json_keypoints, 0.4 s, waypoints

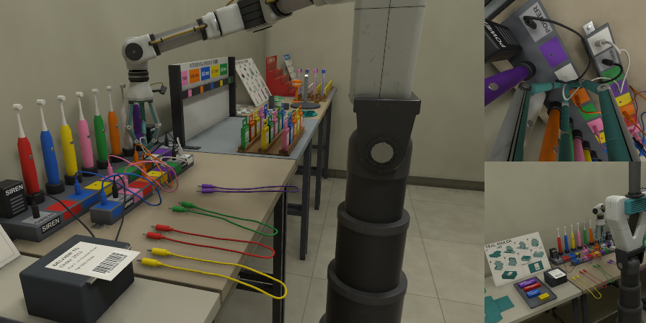R 673 -363 71, 1 0 -100, -49 87 0, 0, tips 0 -8 199, 7 6 199, -1 1 197. Base. Camera 45 644 391, 28 -91 -31, -96 -29 -1
{"arm": {"points": [671.9, -363.9, 191.2, 677.6, -372.2, 71.2, 667.7, -354.8, 71.2], "thumb": [0.0, -8.2, 199.0], "index": [7.1, 6.3, 198.9], "middle": [-0.5, 0.6, 197.0]}, "base": [0.0, 0.0, 0.000]}

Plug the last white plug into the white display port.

{"arm": {"points": [666.6, -365.4, 173.2, 671.8, -373.9, 53.2, 662.0, -356.5, 53.2], "thumb": [0.0, 1.9, 195.7], "index": [-6.5, -3.5, 193.7], "middle": [10.0, -5.8, 193.5]}, "base": [-0.2, -0.6, 0.000]}
